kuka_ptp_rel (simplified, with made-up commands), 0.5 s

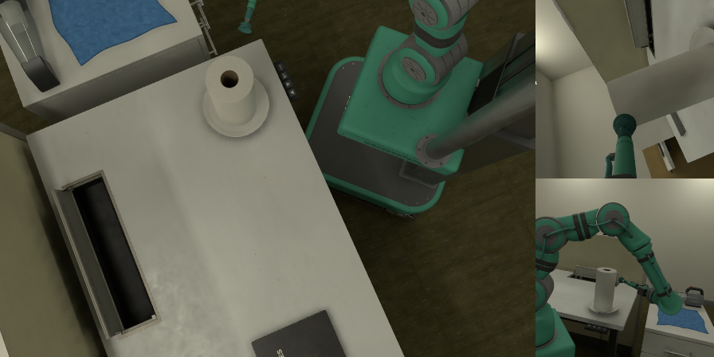R joints 24 15 44 85 12 137 -98, 480 98 220, -13 99 -2, -20 -4 -98, 40. Torso joints 437. Camera 239 536 1329, 5 -12 -99, -93 -37 -1

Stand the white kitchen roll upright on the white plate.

PTP_REL {A1 0.44, A2 -0.71, A3 -0.82, A4 0.07, A5 -1.22, A6 1.73, A7 -0.01}
